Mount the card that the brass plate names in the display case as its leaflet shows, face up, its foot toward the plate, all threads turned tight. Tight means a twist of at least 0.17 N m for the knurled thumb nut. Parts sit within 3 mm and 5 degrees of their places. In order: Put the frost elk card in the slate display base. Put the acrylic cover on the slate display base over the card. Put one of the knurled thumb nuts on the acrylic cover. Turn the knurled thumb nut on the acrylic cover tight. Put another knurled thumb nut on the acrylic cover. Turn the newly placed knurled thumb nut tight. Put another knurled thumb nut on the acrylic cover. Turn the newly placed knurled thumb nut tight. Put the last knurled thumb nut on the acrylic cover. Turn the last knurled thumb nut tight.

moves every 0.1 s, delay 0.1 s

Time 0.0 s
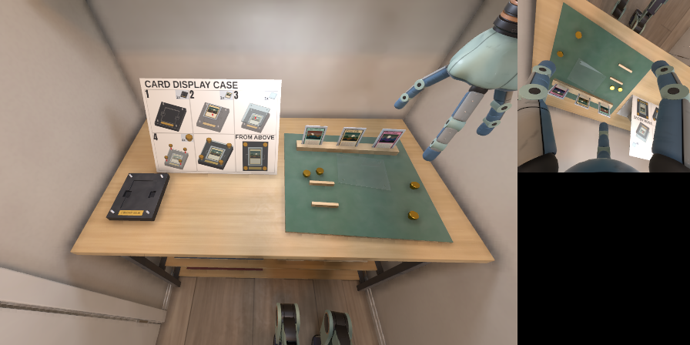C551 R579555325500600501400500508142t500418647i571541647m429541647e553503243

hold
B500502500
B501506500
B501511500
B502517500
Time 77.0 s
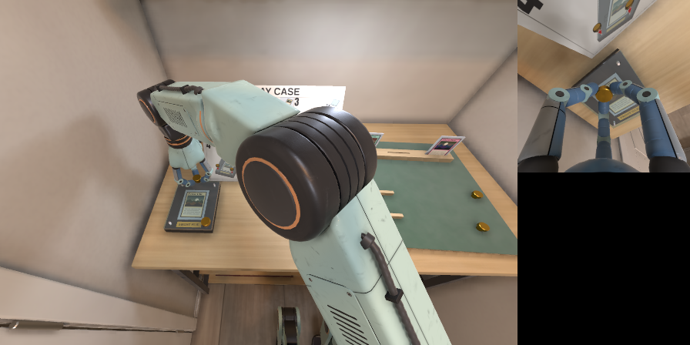C551 R449617343502600500538499408020t500482646i516509646m485509646e509534282

R467512506500481501500
R483513503500488501500
R493507501t500507497i491493495m507495496
R498502500t500506497i493494496m505496497
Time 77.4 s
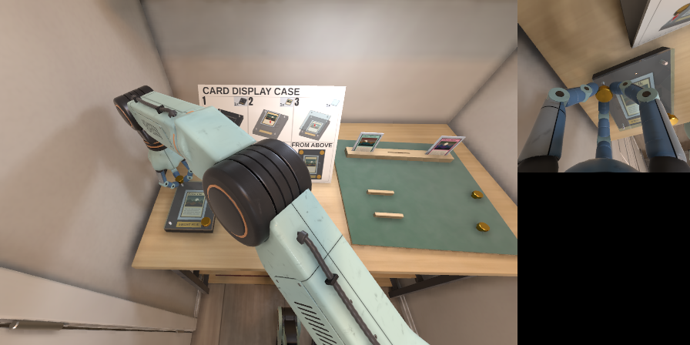C551 R436622345501600500560499420020t500482646i516509646m485509646e498548286

hold
hold
hold
R501502500501500501500
R501505500
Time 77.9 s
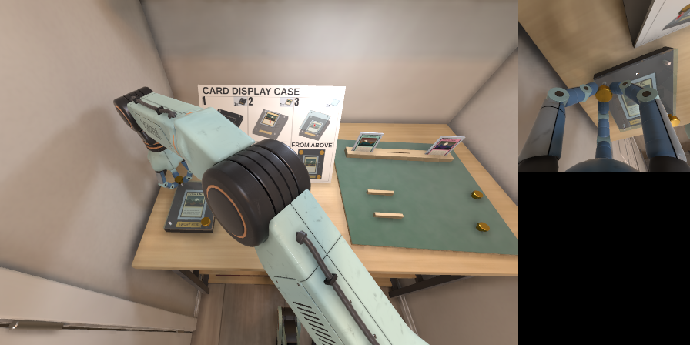C551 R436622345501600500560500420020t500482646i517509646m485508646e498548286

R501505500
R501505501500499501500
hold
R500501500500500500500
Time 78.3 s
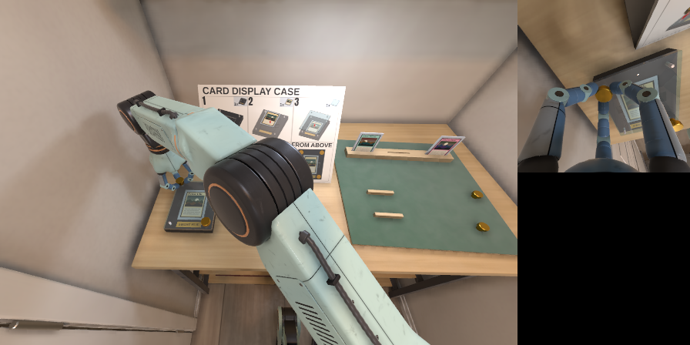C551 R436624345499600501560501420020t500482646i516509646m484509646e499547286

hold
hold
R500500500t500508497i492493496m508496497
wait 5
R500500500500502500500t500506497i493494496m506497497
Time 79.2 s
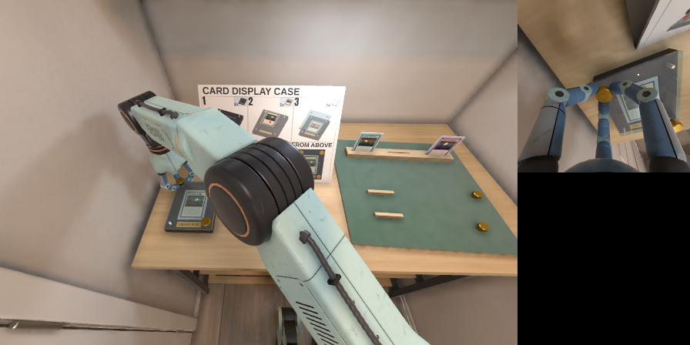C551 R436624345499600501560501420020t500482646i516509646m485509646e499547286

R500500500500507500500
R500500500500524500500
R500501501500542500500
R501501501500551500500
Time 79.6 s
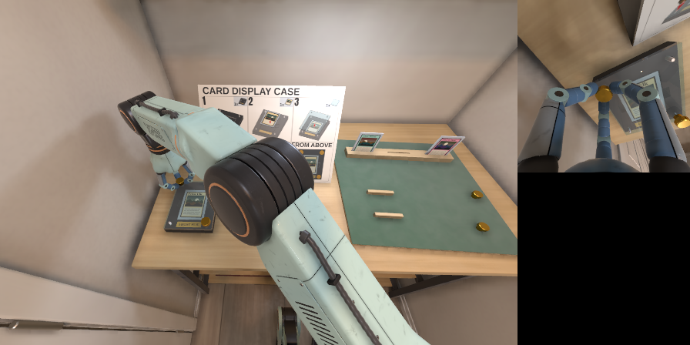C551 R436624345499600501545501411020t500482646i517508646m485509646e499547286

R501500500500553500500t500508497i490494495m507495497
R500500500500553500500m508494496
R500500500500554500500t501509496i489493494m509493495
R501500500500554500500
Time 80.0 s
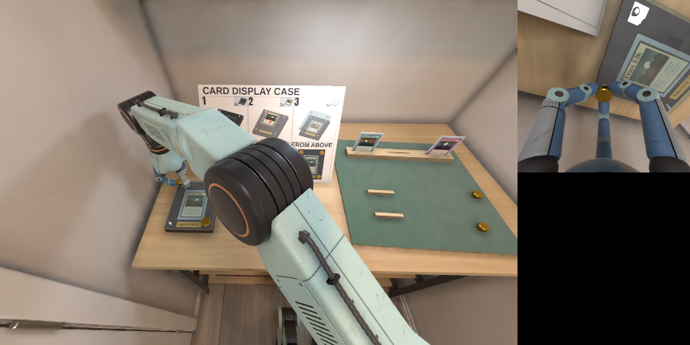C551 R436624345500600501469501405020t500482646i517508646m485509646e498547286

R501501500500553500500
R500500500500552501500
R500500500500552501500
R500500499500552500500
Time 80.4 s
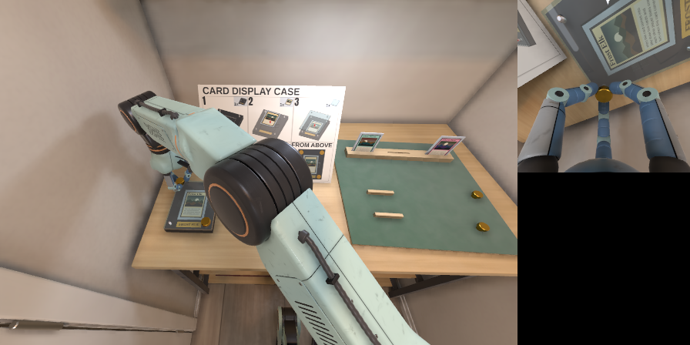C551 R436624345499600501410500457020t500482646i517508646m485509646e499547286

R500500499500552500500
R500500500500552500500
R500500500500552500500
R500500500500553500500
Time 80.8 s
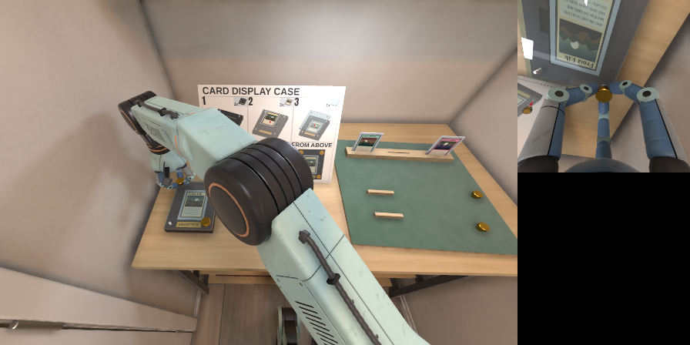C551 R436624345500600501406499534020t500482646i516508646m485509646e498548286

R500500500500553501500
R499501500500553501500
R499500500500548500500
R499500500500530500500
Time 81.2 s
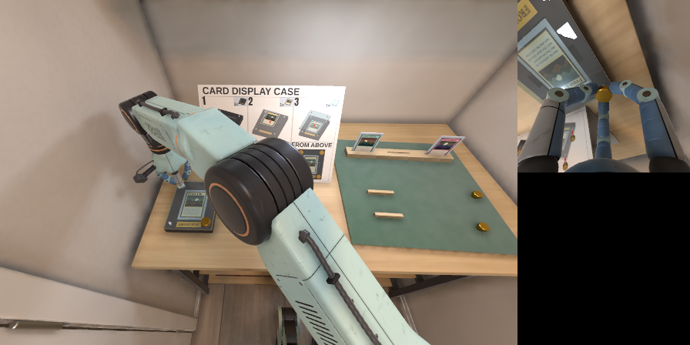C551 R436625345499600500460499592020t500482646i516508645m485508646e498548286

hold
hold
R499500500500500500500
hold
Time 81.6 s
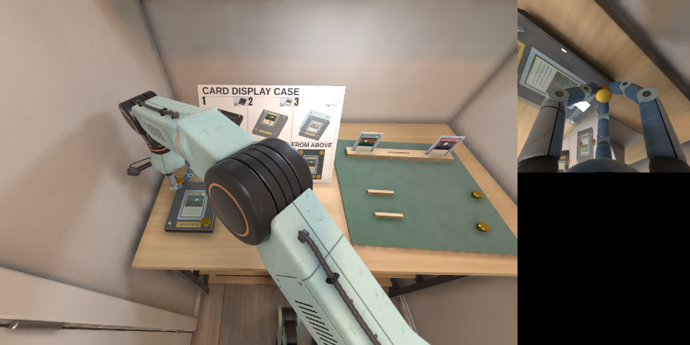C551 R436625345499600500486500599020t500482646i516508645m485508646e498548286

hold
R500501500501498500500t500507497i492495496m507495497
R500501500501493500500t500502499i497498499m502498499
R500500500500475500500t500499500i501500500m499501500
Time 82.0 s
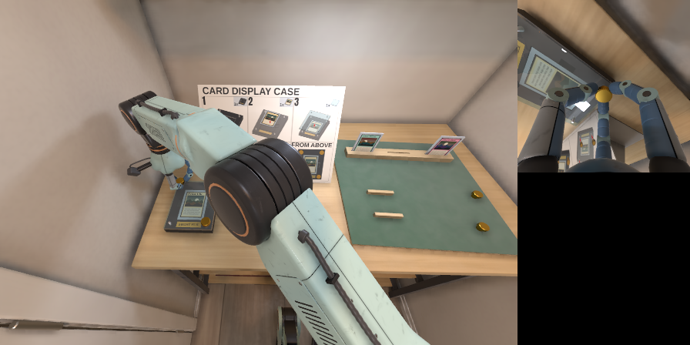C551 R436625345500600501486499599020t500482646i516508645m485508646e498547286

R500500500500457500500t500497500i503501500m498502500
R501501500500449500500
R501500501500447500500m499501500
R500499501500448500500
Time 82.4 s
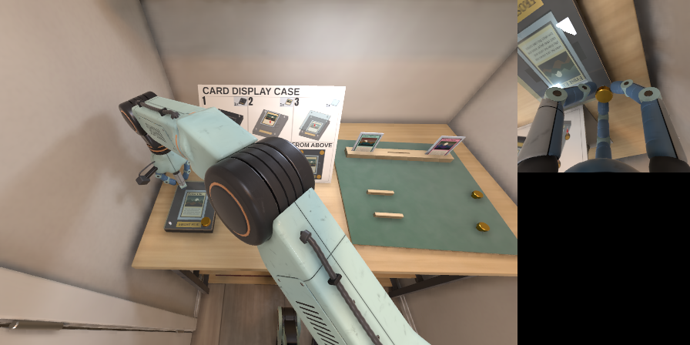C551 R436625345499600501435499576025t500479646i519510646m483510646e499547286

R500500500500447500500
R500500500500447500500
R500500500500448499500t500499500m499501500
R500500500500448499500i500501500m498502500
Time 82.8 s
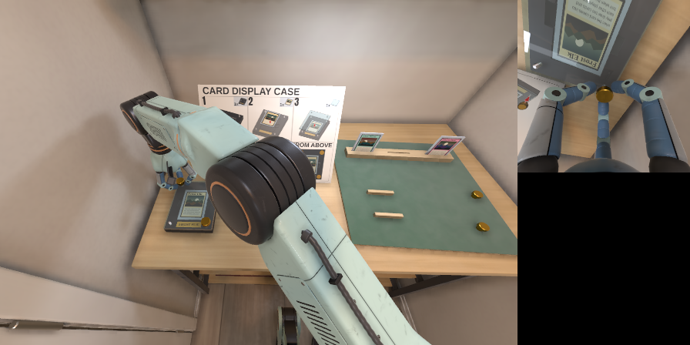C551 R436625345499600501400499506026t500479646i519510646m482510646e499547286

R500500500499448500500t500498501i501501501
R500499500499448500500
R500500500500447500500i501501501
R500500500501447500500
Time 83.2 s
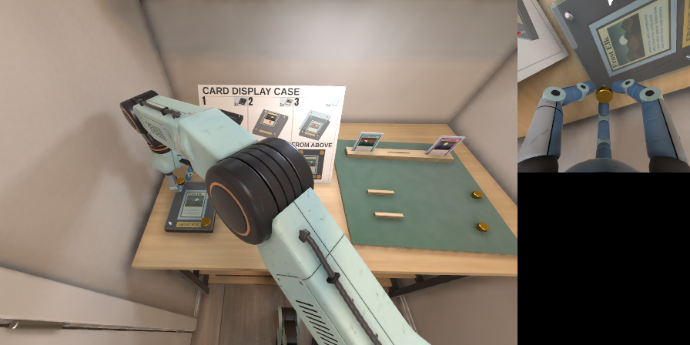C551 R436624345499600500426499433030t500477647i520511646m480511646e499548286

R500499500500447500500
R500499500500448500500
R500500500500448500500m500500501
R500500500500447500500
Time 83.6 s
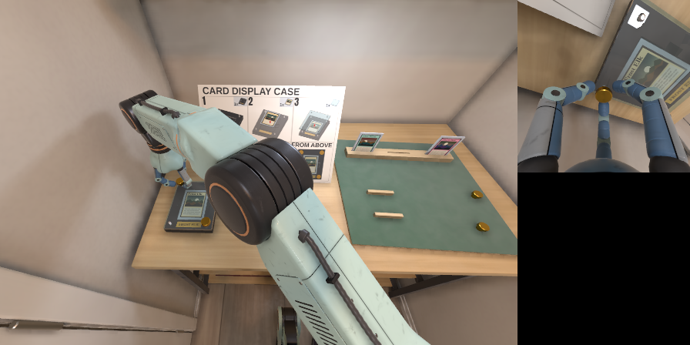C551 R436624345499600500497500400030t500477647i520512647m480512646e499548286

R500500500500451500500
R500500500500470500500
R500500500500490500500
hold
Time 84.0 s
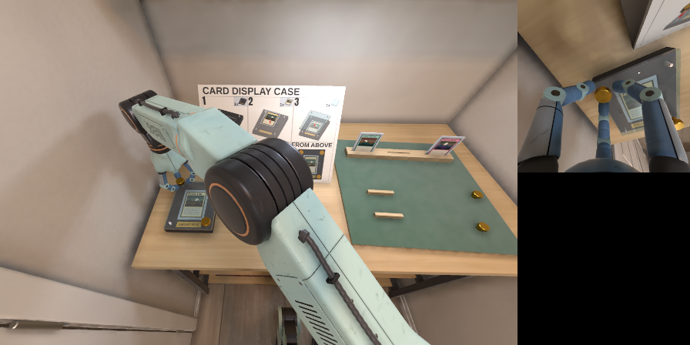C551 R436624345500600500559500419030t500477647i520512647m480512647e499548286

hold
R500500500500502500500t500505500i495497500m505497500
R499500500500507500500
R499500499501525500500t500506500m505497500
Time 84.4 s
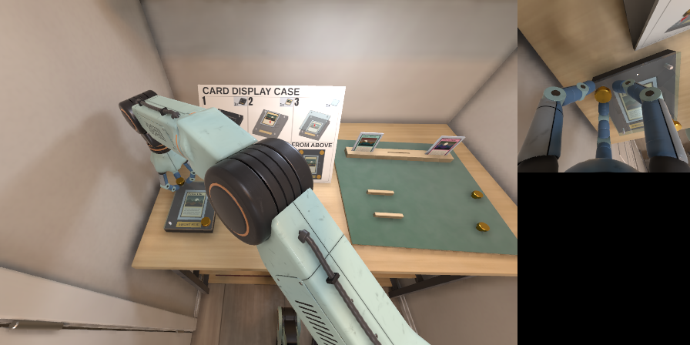C551 R436624345500600500559500420029t500478647i520511647m481511647e498548286

R499500499501543500500t500506500i495497500m501499499
R500500499500551500500t500502499i497499499m504497498
R500500499500552500500t500506497i491496496m508494496
R499500499500553500500t500509495i487494493m513492494
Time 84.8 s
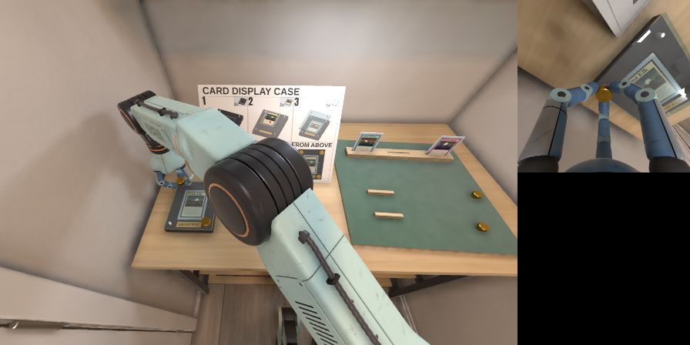C551 R436624345500600501508501400022t500482648i517509648m483510647e498547286

R499500500500553500500t500511495i486494492m514492493
R500500500500552500500m513493494
R500500500501553500500t500510495
R500500500501553500500
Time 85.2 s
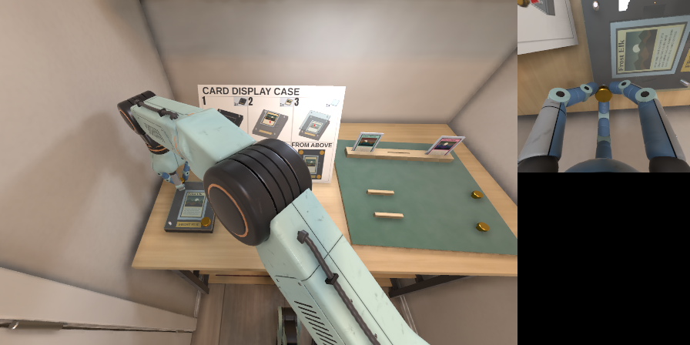C551 R436624345500600500434500425019t500482647i516508646m485509647e498548286

R500500500500553501500
R500500500500552501500
R500500500500553500500
R500500499500553500500
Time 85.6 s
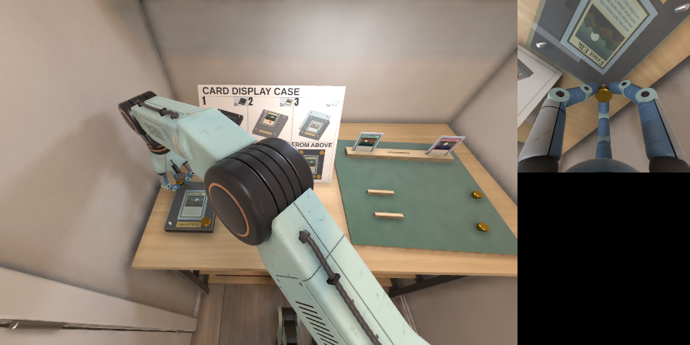C551 R436625345499600501400499496019t500482646i516508646m485509647e498547286

R500500499500553500500
R500500500500553500500
R499500500500553500500
R500500500500553501500
